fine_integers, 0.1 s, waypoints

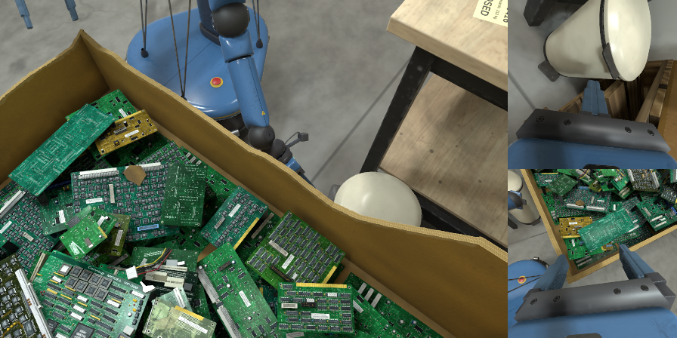R 447 6 769, 41 58 -71, 91 -32 27, 94. L 258 673 352, -6 75 -66, 45 61 65, 0. Camera 734 884 1484, -33 -30 -89, -62 78 -3
44677,561,76897,-21292,-16955,-10885,9400,25821,67334,35163,-5833,-25899,-11551,0

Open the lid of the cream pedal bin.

44696,593,76983,-21284,-16956,-10868,9400,25835,67287,33227,-5798,-25927,-11435,2
